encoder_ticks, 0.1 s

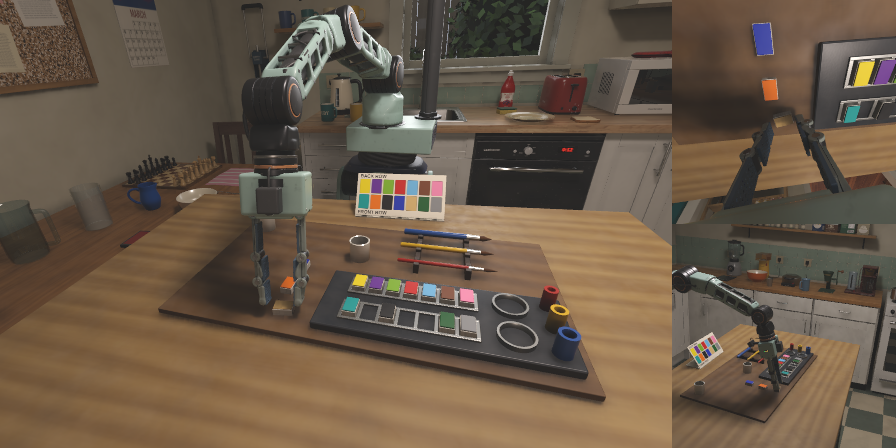R joints 7 68 15 43 -12 54 -10, 788 -2 53, 26 6 -96, -22 98 0, 41. Torso joints 435. Base. Camera 1168 230 383, -84 -30 -45, -32 95 -4
2126,2823,2219,2543,1908,2666,1937,41,435,0,0,2048

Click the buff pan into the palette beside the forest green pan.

2139,2833,2253,2547,1868,2658,1952,41,434,0,0,2048
